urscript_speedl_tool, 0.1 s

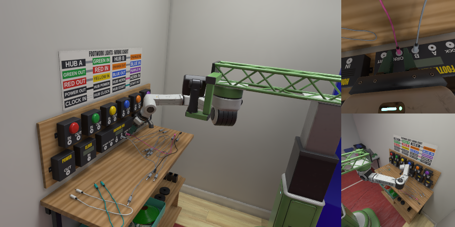R -199 620 1370, -48 86 19, -36 0 -93, 30. Base. Camera 753, 3 33 94, 100 -9 0

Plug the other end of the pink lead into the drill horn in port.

speedl(in_tool([0.145, -0.036, -0.166, 0.10, -0.03, 0.15]), a=5)
rq_move(174)
set_base([0.000, 0.000, 0.00])
